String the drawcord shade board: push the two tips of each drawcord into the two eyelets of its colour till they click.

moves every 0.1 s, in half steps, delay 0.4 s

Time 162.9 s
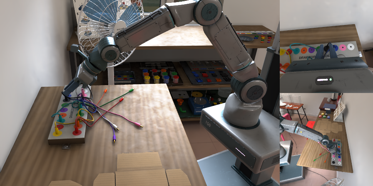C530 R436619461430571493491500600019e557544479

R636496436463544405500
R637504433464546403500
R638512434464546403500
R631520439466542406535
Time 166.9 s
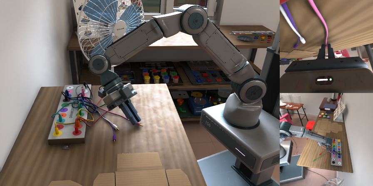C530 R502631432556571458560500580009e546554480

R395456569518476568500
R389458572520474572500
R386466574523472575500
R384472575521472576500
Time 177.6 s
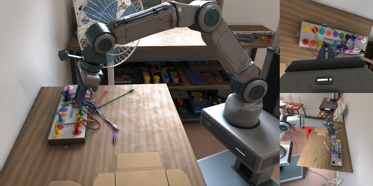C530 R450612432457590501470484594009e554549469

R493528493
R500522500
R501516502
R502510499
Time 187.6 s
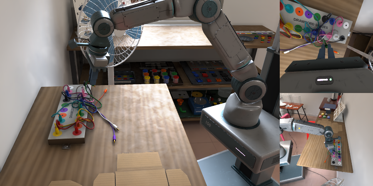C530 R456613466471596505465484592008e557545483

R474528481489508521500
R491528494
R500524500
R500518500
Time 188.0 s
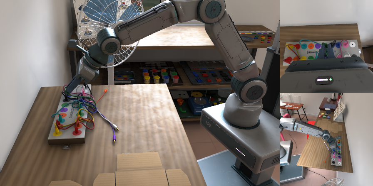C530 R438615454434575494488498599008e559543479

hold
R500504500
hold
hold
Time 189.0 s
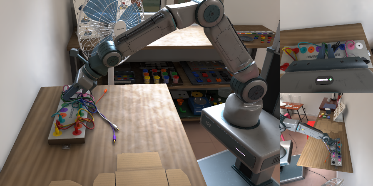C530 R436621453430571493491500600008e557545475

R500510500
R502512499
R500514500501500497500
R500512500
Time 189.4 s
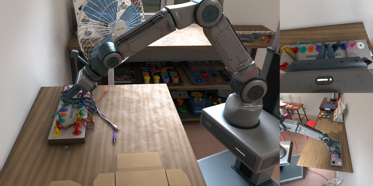C530 R436622453430571492490502599008e556545476

hold
hold
R502514499
R502520499
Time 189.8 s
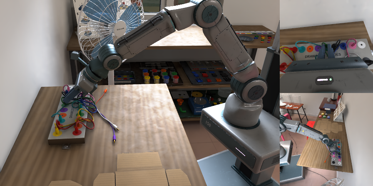C530 R436624453430571492490501599008e556546475

R502526499501500495500
R502530499500500493500
R500528500
R500524500
hold
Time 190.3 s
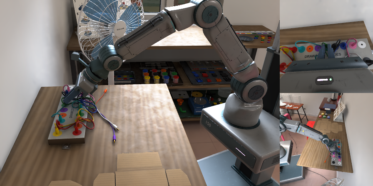C530 R436624453429570492490502600008e556546475

R500522500
R500516500501500495500
R500506500501500497500
R500502500500500500500
R500498500
hold
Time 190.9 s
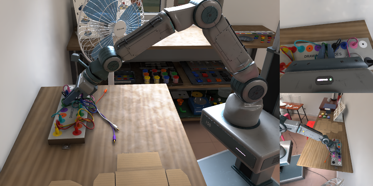C530 R436625453429570492490502599008e555546475

R500496500
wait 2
R500498500501500502500
R500500500503500501510
R500500500503500501506
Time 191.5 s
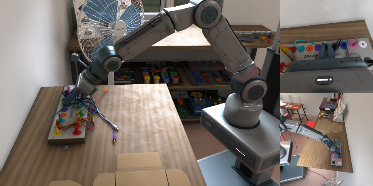C530 R436625453430571492490502599008e555546475

hold
hold
R500500500
R496488500
R491474501
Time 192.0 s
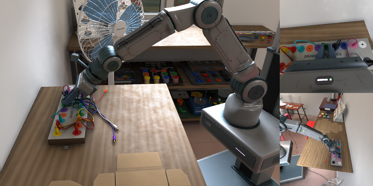C530 R436625453430571493490500600014e555546474

R488468500
R490472499
hold
R497496499500500500486
hold
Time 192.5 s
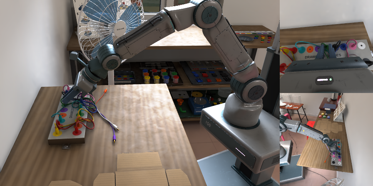C530 R435623453429571493490500599014e555546475

R500502500
R501506502
R500514500499500498500
R500528500500500496500
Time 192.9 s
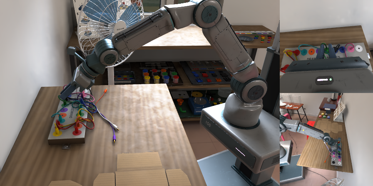C530 R434619453430571493490500599006e555546475

R500536500501500495500
R502542499500500493500
R505544497501500490500
R503544498
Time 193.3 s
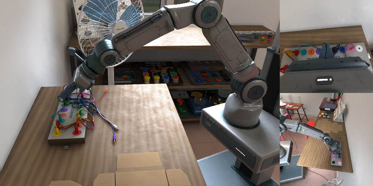C530 R434620453430571493490500599002e555546475

R503540498
R503526498501500495500
R502512499501500497500
R501510497
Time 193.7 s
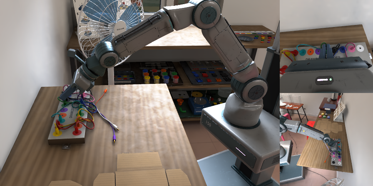C530 R433621453429570492490501600002e554547475

hold
R502514499
hold
R502516499501500497517
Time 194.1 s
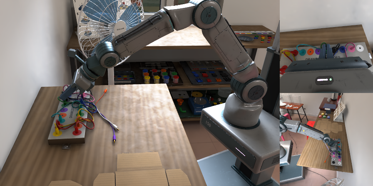C530 R433621453429570493490500600002e555547475

hold
R499510498501500497500
hold
hold
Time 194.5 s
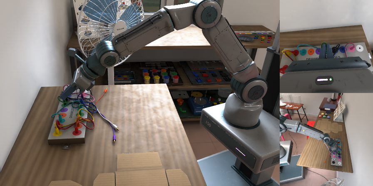C530 R434621453429570493490501600004e555547475

R504494500
R510486501
R517476501
R525472499498502497500
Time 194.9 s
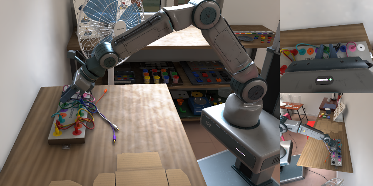C530 R434623453430571493490500600019e554547475

R538468489490510487500
R549470477481522476500
R560474461469536460500e514490501
R572482445458548446500
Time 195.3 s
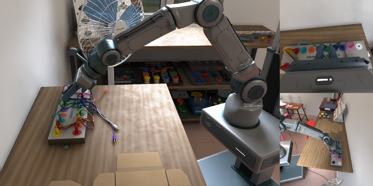C530 R436619453430571493490500600019e556545475

R576490437450558437500
R578498429444562431500
R579502426442564428500
R581504425441566426500
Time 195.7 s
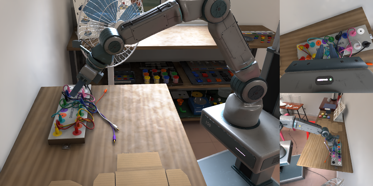C530 R447613447445583492511517598019e561542475

R582508424442564428500
R578516429444562431535
R571524436449556435500
R562528444457550444500
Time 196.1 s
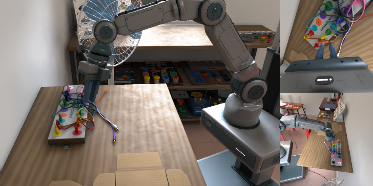C530 R463613432481594472563533570019e558544475

R543532460468536459500
R528534476480524475500
R513534490490512487500
R505530497
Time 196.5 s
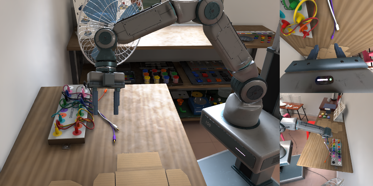C530 R479616418505580441596513525054e557545478

R500522500
R500516500
hold
hold
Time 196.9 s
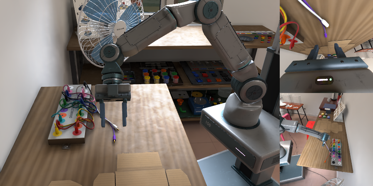C530 R484622413507571430600499509054e556545480

hold
R500506500500500500465
R500512500
R500518500
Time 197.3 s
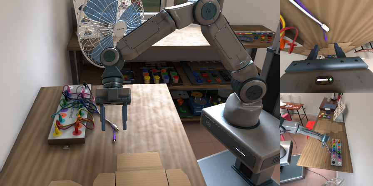C530 R484625413507571430600499509054e555546480

R501522502498498501500
R501526502
R501526502500500500500
R500520500
R500514500
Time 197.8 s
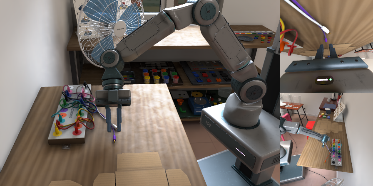C530 R484627413507571430600499509019e554546480

hold
hold
R500506500500500500481
hold
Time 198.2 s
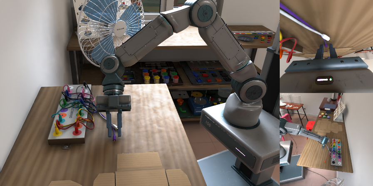C530 R484632413507571430600500510019e552548480

hold
hold
hold
hold
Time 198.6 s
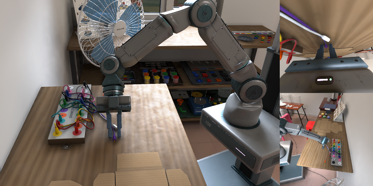C530 R484632413507571429600500510009e552548481

R497500499
R496494500
R494482501505496504500
R490470506508492509500
R474462516517482520500
R458458528525470534500
R443456537537458545500
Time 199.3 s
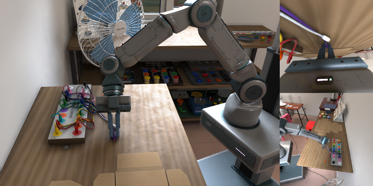C530 R484632413507571430600500510009e552548481

R431456544545450555500
R424456549548446560500
R421458551550442563500
R420464553552442566500
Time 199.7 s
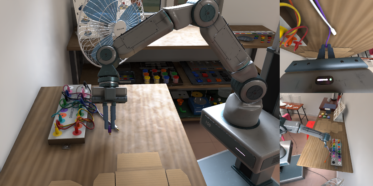C530 R479625416505579439597511523009e554547478

R419472552554442565500
R422482552554442565500
R424494551550444563500
R430504547545448559500e513490511
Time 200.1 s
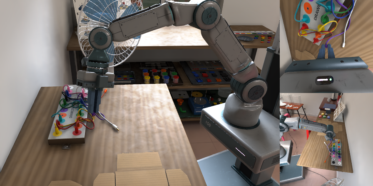C530 R464616426487594467570532564009e554547473

R439512542541454552500e506494510
R453522531531464540500
R469526519521476527500
R484530512511488514500
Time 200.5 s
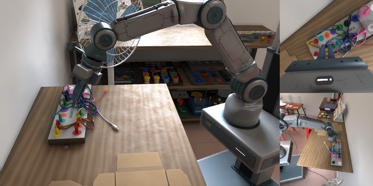C530 R448612437453588490523523595009e558545470

R496528505
R501522502
R502516499
R502510499
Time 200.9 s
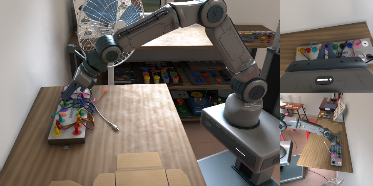C530 R437615444432573494493502600009e558545471

hold
hold
hold
hold
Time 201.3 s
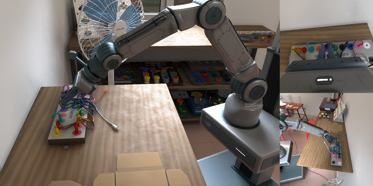C530 R437620444430571493491500600009e557546470

R498504501500498500500
R498508501503498501500
R498510501
R500508500
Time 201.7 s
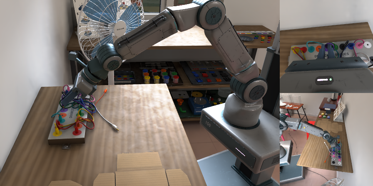C530 R437621444430571494491500600009e557546470

R500508500
R500510500
R500512500
R500514500499500498500
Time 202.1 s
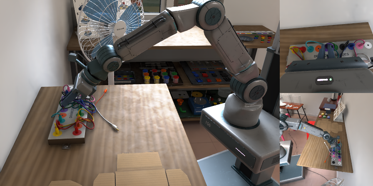C530 R437622445430571494490499599009e556546470

R500514500501500497500
hold
hold
R500514500
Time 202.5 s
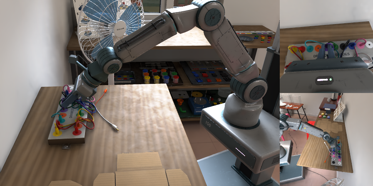C530 R437623445430571494490499599009e556547469

R500520500500500496500
R500526500
R500530500501500495500
R500532500
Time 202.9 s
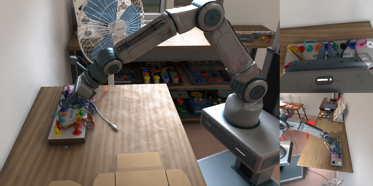C530 R437624445430571494490499599009e556547469

R501532502502500492500
R501530502
R501524502
R501514502501500497500
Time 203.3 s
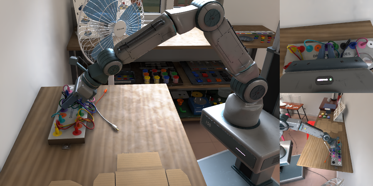C530 R437625445430571493490500599009e555547469

R501504502502500499500
R500500500502502499500
R500496500
R500494500500500500500
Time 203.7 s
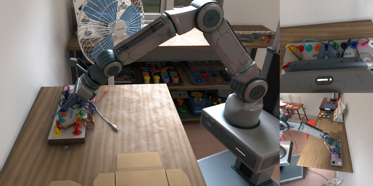C530 R437626445430571493490500599009e555548469

hold
hold
R499494503499500503510
hold
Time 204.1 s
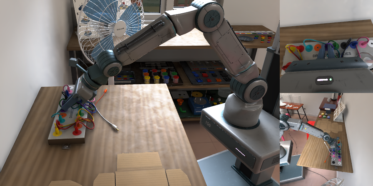C530 R437626445430572494490499600009e555547469

hold
hold
R503498501
R507492500
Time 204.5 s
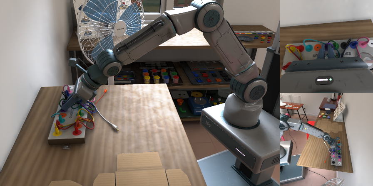C530 R437626445430571494490499600017e555547469

R514480501
R522470501499500498500
R532462499495506489500
R545460493489514474500
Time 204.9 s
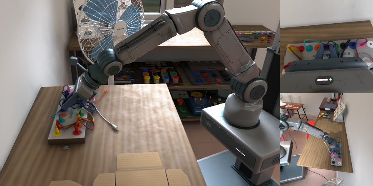C530 R437625445430571494490499599019e556547469

R562464483479526454500
R576472475472536435500
R582482466465544420500
R585492462460548412500
